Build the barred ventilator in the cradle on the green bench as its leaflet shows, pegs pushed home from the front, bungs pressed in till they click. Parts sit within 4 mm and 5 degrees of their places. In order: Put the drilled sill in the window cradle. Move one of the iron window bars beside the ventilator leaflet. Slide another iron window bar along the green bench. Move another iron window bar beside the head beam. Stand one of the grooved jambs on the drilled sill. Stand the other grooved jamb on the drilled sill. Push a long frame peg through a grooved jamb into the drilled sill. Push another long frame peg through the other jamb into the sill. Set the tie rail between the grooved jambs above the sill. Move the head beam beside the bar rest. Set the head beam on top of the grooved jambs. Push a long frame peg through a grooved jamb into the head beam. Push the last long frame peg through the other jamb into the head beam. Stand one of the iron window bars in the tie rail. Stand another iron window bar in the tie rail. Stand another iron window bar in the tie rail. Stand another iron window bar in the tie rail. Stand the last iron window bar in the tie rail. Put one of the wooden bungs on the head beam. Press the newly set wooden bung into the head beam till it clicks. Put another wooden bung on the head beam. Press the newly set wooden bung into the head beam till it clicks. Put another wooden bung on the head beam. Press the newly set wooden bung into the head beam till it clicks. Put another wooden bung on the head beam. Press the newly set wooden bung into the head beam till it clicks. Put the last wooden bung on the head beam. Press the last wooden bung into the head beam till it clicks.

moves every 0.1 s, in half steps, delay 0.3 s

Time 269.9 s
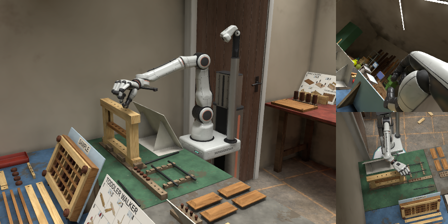C516 R438605649469569434485428432007t524546655i525587657m509562605r486557594l470555584e548560756

R533524462513466512500
R532526466513466510500
R534528468513468508500
R538530470513468510500
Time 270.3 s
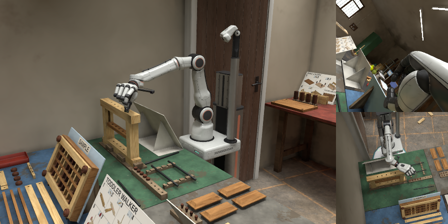C516 R444609640477573435506434425007t524546655i525587657m509562605r486557594l470555584e541561752

R539530475513468510500
R543528477513468508500
R545530479515468508500
R549532482515466510500
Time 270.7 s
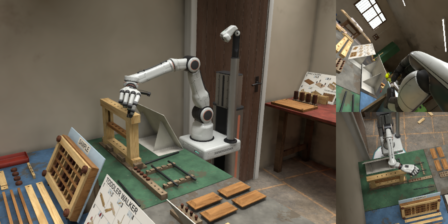C516 R452616633487578439530444423007t524546655i525587657m509562605r486557594l470555584e533563747

R548532484513468508500
R548530486513468508500
R552532488515468508500
R554534490515468508500
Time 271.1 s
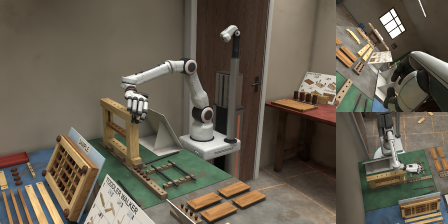C516 R462624628496584446553456427007t524546655i525587657m509562605r486557594l470555584e528566741

R554534490513468506500
R551534492513468506500
R551536494515466508500
R553536494515466508500
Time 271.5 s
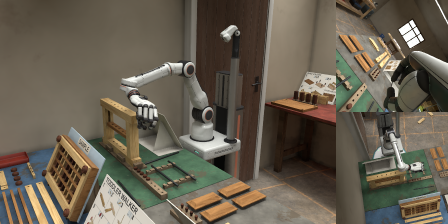C516 R473632625502590456572468438007t524546655i525587657m509562605r486557594l470555584e525569734

R551536496515468506500
R553538496515468506500
R553540496513468506500
R555544497513468508500
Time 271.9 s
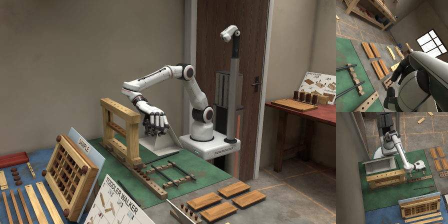C516 R485640624506594467587479456007t524546655i525587657m509562605r486557594l470555584e523573727

R553544496513466508500
R553546496515466506500
R551548498515468506500
R553548498513468506500
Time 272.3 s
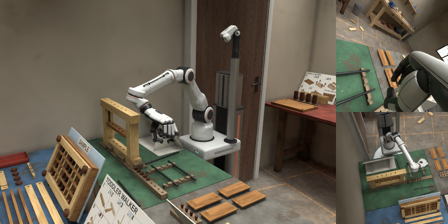C516 R496650624507598479597488477007t524546655i525587657m509562605r486557594l470555584e524577719

R553548498513468506500
R555552499513468508500
R553556498513468508500
R552556500513466506500
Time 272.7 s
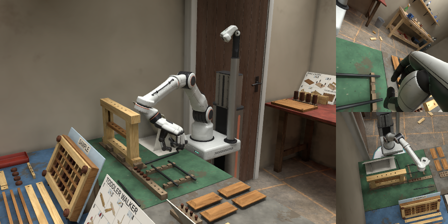C516 R508661623506599492600494501007t524546655i525587657m509562605r486557594l470555584e525582709

R552558500513468506500
R554562503513468508500
R554566505513468506500
R550572506513470506500
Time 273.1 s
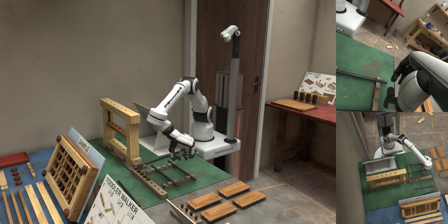C516 R519673623501600503596498526007t524546655i525587657m509562605r486557594l470555584e530589699

R536564504509478505500
R524550505504486502500
R510528503500494500500
hold
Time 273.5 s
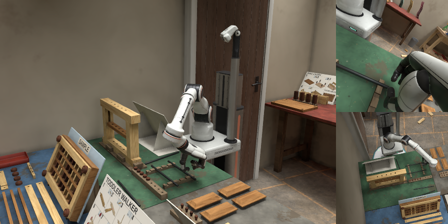C516 R530688624494599513587498549007t524546655i525587657m509562605r486557594l470555584e536597690

R500498502
hold
hold
R502500502
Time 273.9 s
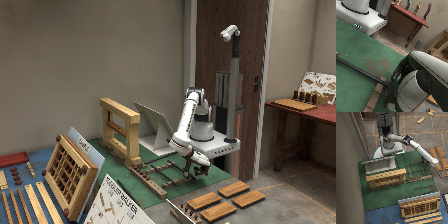C516 R532696624492599515584498554007t524546655i525587657m509562605r486557594l470555584e538601687

R503506504
R503508506
R503508506500500498500
R502506504
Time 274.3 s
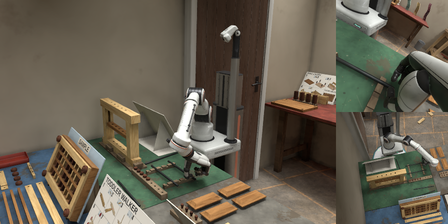C516 R533696625493599515584498554007t524546655i525587657m509562605r486557594l470555584e538601687

R500506502
R500504502
R500504502
R500506502
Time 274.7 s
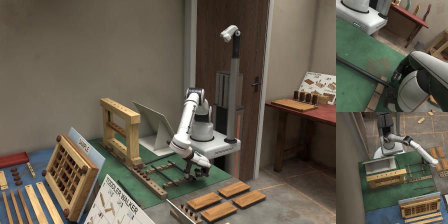C516 R533698625494599515584497554007t524546655i525587657m509562605r486557594l470555584e538601687

R502506502
hold
hold
hold
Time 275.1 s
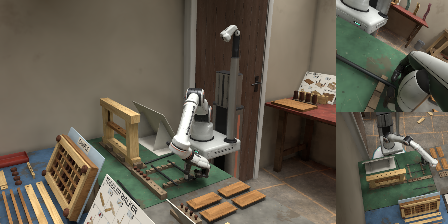C516 R533700625493599515584497554007t524546655i525587657m509562605r486557594l470555584e538602686

R500498502
hold
R500498504
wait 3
R500498502t500505500i500495500
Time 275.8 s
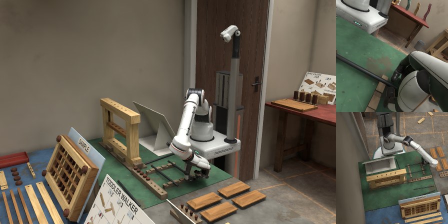C516 R533700625493599515584497554007t524546655i525587657m509562605r486557594l470555584e538602686

R500500502
Rt500504500i500494499
Rt500498500i501494499
Ri501495500
Ri500499500
Rt500503499i500498499m500500499r500500499
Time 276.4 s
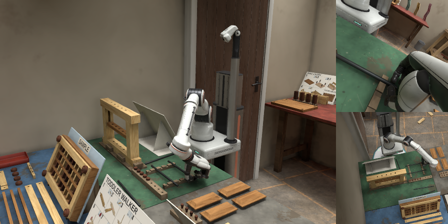C516 R533700625493599515584497554001t524550655i525582657m509562605r486557594l470555584e537602686

Rt501507498i501496497m500500495r500500496l500501497
Rt501509497i501493496l501501496
Rm500500495r500500496l501501496
Rt501508497i501493497m500500496r500500496l501501496
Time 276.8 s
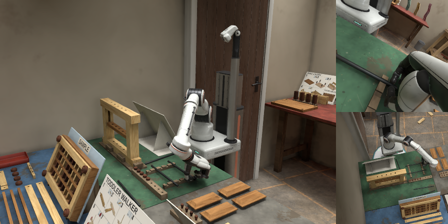C516 R533700625493599515584497554001t524548654i526579657m509562605r486557594l470555584e538602686

Rm500500496r500500496
Rm500500496r500501496l500501497
Rm500500496r499501496l500501497
R500492502496500500500m500500496r499501496l500501497
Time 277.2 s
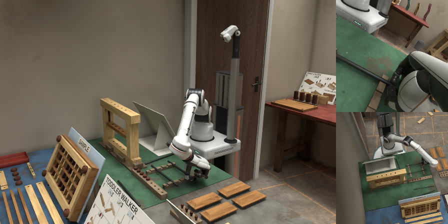C516 R533701625494599515584497554000t524551654i526578656m509562599r486557588l470557579e537602686

R497466506487500492500m500500496r499501496l500501497
R495434509477500487500
R492416515470500484500i502492496m500501497r500502498l500501498
R492416517468500482500
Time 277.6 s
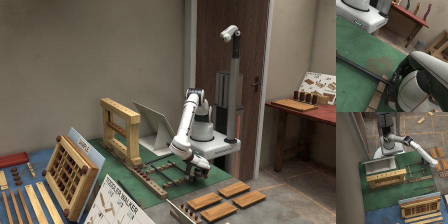C516 R533700625494599514584497554000t524551654i526578656m509562593r486558583l470558575e538601687

R485418522468502482500
R482420528468502484500i501493496m500501500r499502499
R480422532468502484500
R480426536470502484500
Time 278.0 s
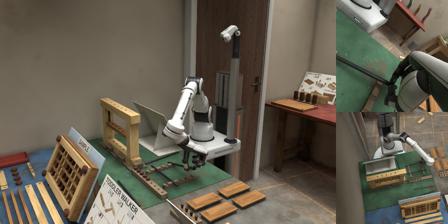C516 R532685626505600493584500554000t525551654i527578656m509563589r486559580l469559572e536585700

R475430541469504486500
R475434543469504486500
R472438547469506488500
R470444549469508488500
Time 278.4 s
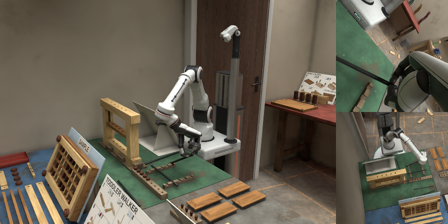C516 R529668631516593468585503552000t525551654i527578656m509564589r485561579l469559572e537572718

R469446553467508488500
R467452552469508488500
R465456556469510488500
R465462558469510488500
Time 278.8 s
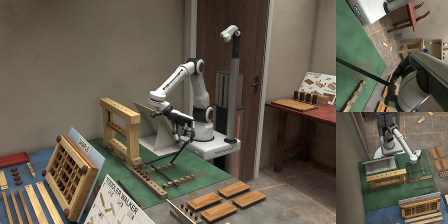C516 R523654640521581445589508546000t525552654i527577656m509564589r485561579l469559572e540564736

R465468558469512488500
R465470558471514488500
R464474560471514488500
R464478560471514486500
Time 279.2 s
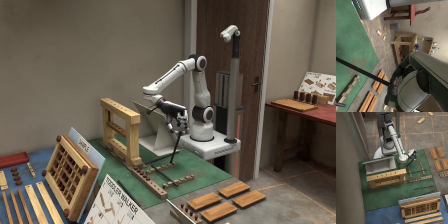C516 R516643650523562425593510536000t525552654i527577656m509564589r485561579l469559572e544561748

R465478558473516487500
R465476558473516487500
R465472558474518485500
R463464554476518485500
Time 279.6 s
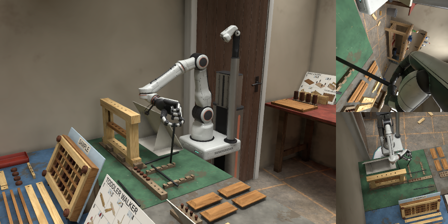C516 R508636662518541410597508523000t525551654i527577656m509564589r485561579l469559572e547560755

R470440533485514492500
R470414512494510497500
R463406504500512500500
R451406504500516500500
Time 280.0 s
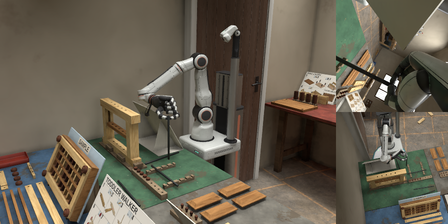C516 R499629674508520402600501508000t525551654i527577656m509564589r485561579l469559572e548560757

R447410508498518500500
R444410509498520500500
R448412512498518500500
R448412514498518500500
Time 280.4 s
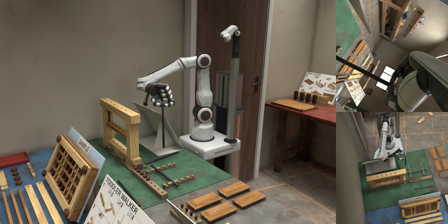C516 R490610676497519402600500497000t525551654i527577656m509564589r485561579l469559572e554559759

R448412514498518500500
R448412514498518500500
R448414516498518502500t500508497i501493497
R445412520498518502500
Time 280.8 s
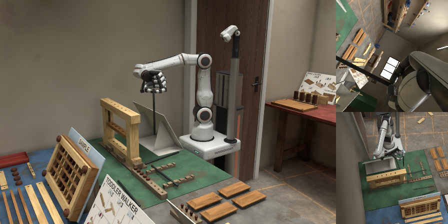C516 R477590679484519403599499484000t525551654i527577656m509564589r485561579l469559572e556559760

R447414520498518500500
R445416520498518500500
R437420519498516502500
R430428516498516502500
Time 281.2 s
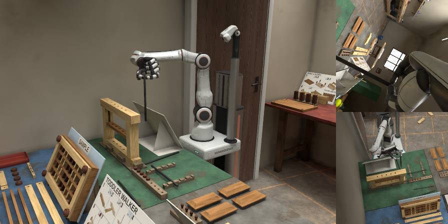C516 R464571683472519406596500471000t525552655i527577656m509564589r485561579l469559572e553559760

R420446508496514502500
R421468502496512502500
R439504501496510502500
R470528500
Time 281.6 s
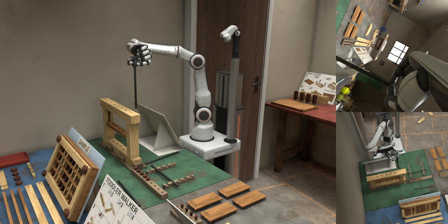C516 R450554687462520410592499461000t525552655i527577657m509564589r485561579l469559572e544560760

R490524501
R500508502
hold
R502498502500502500500
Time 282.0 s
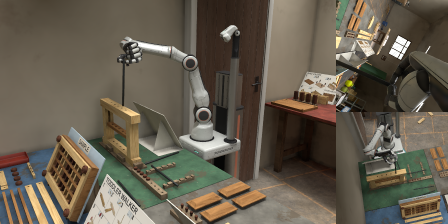C516 R436553687457519412590499456000t525552655i527577657m509564589r485561579l469559572e534562759

R502498500
hold
hold
R503500504
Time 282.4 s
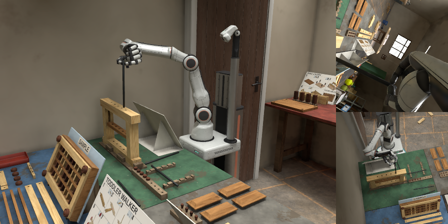C516 R436554687456518412589499455000t525552655i527577657m509564589r485561579l469559572e535562759

R503502506
R505506509
R507508509
R509508511
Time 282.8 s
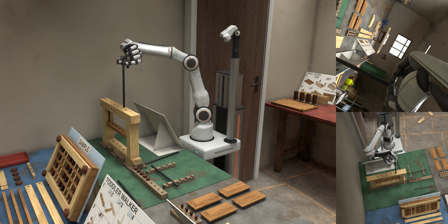C516 R436555687455518412589499454000t525552655i527577657m509564589r485561579l469559572e535562760

R509506511
R507506509
R505504507
hold
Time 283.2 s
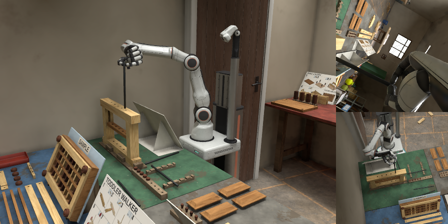C516 R437557689455518412589499454000t525552655i527577657m509564589r485561579l469559572e537561760

hold
hold
R502498500
hold
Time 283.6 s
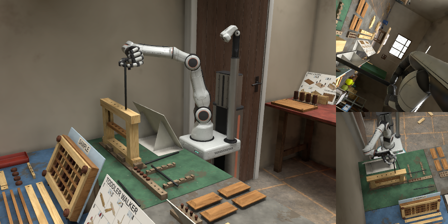C516 R438558690455518412589499454000t525552655i527577657m509564589r485561579l469559572e538561760

R504498500
hold
hold
R502498500
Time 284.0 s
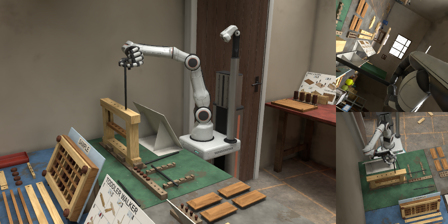C516 R438558690455518412589499454000t525552655i527577657m509564589r485561579l469559572e538561760

hold
hold
R502498502
R502498504
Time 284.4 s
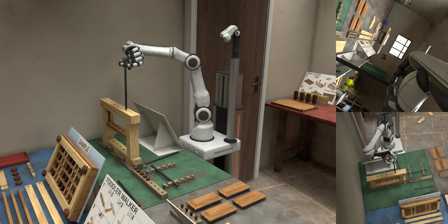C516 R438558690455518412589499454000t525552655i527577657m509564589r485561579l469559572e538561760

R499498508
R499498510
R499498510
R499498510
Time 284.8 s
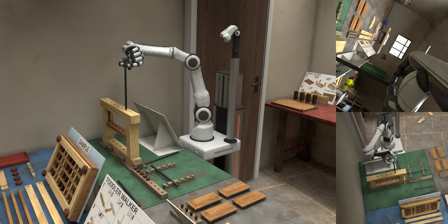C516 R438558690455518412589499454000t525552655i527577657m509564589r485561579l469559572e538561760

R499498508
hold
R502496502
hold
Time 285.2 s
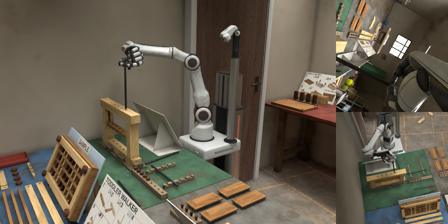C516 R437558692455518412589499454000t525552655i527577657m509564589r485561579l469559572e537561760

hold
R502498500
hold
R502498498
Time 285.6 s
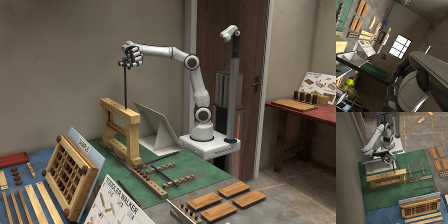C516 R437558693455518412589499454000t525552655i527577657m509564589r485561579l469559572e537561760

R502498496t500508495
R503498494
R503498494
R503498492
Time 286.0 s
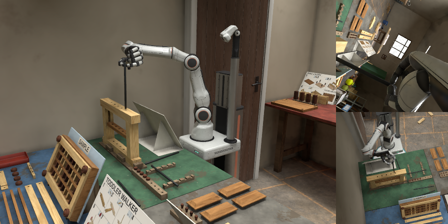C516 R437558693455518412589499454000t525552655i527577657m509564589r485561579l469559572e537561760

R503498492
R503498494
hold
hold
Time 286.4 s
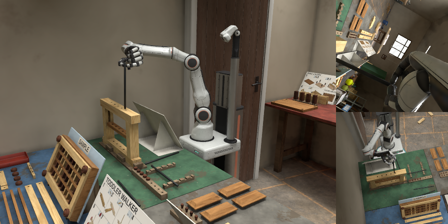C516 R437558691455518412589499454000t525552654i527577657m509564589r485561579l469559572e537561760

R502496500
hold
hold
hold
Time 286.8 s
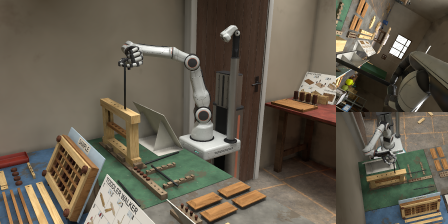C516 R437558690455518412589499454000t525552654i527577657m509564589r485561579l469559572e537561760

R504500500
hold
R504500498
R504500498
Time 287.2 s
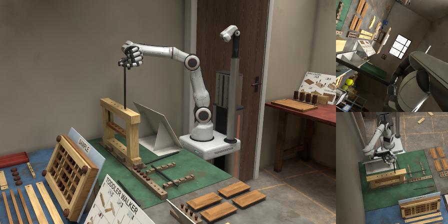C516 R437558690455518412589499454000t525552654i527577657m509564589r485561579l469559572e537561760

R504502498
R504502498
R504502498
R502504500
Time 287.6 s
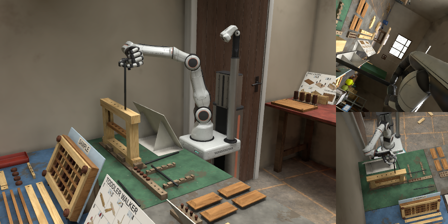C516 R438558690455518412589499454000t525552654i527577657m509564589r485561579l469559572e538561760

R502506502
R502508502
hold
hold
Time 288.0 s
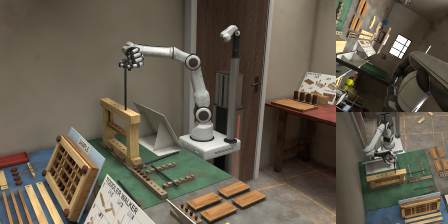C516 R438559689455518412589499454000t525552654i527577657m509564589r485561579l469559572e538561760

hold
R495514489504500497500t500507496i500495497
R488532480509500495500t500506497i500495498
R490552487506500497500i500496498
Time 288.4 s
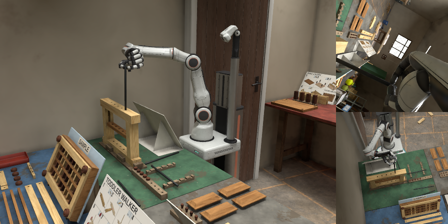C516 R438561689455518412589499454000t525552654i527577657m509564589r485561579l469559572e539561760

R498564498t500505498
R504578502
R502582502i500497499
R502582502
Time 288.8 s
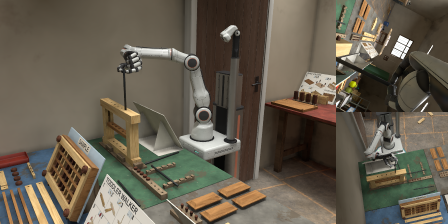C516 R436568686456523413589498455000t524552654i526577657m509564589r485561579l469559572e537561759

R502574502t500504498
R502562502m500500501r500500501l501500501
R502554502502500498500
R502558502
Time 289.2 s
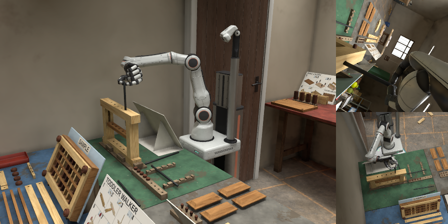C516 R436586687456522413589498454000t524552655i526578657m509564589r485561579l469559572e538561759

R502568500l501499501
R502570500
R502562500m500499501
R500552500
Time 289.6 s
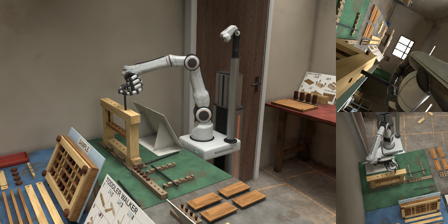C516 R437599687456522413589498454000t524552655i526578657m509564590r485561580l469560573e536562759

R500544498
R500532498
R502520498
R502510498
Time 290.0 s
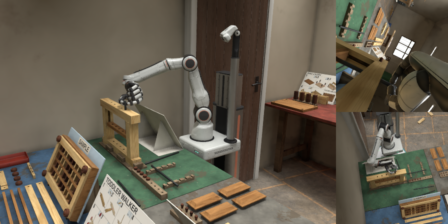C516 R437614687456522413589498454000t524552655i526578657m510563591r485561581l469559573e533562759

hold
hold
hold
Rt500502499i500499499
